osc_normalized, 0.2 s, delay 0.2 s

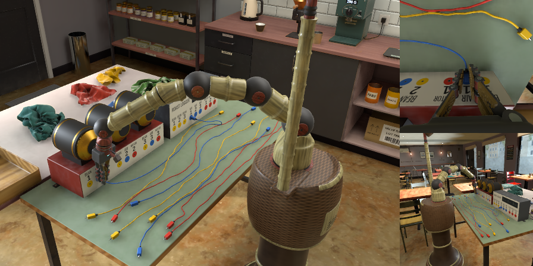R 676 503 69, 18 0 -98, -9 100 -1, 13. Base. Camera -506 1333 1135, 53 -68 -51, -78 -62 1

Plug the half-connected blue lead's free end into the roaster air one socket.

[-0.008, -0.001, -0.007, 0.000, 0.007, -0.009, 0.64, 0.002, 0.000, -0.001]
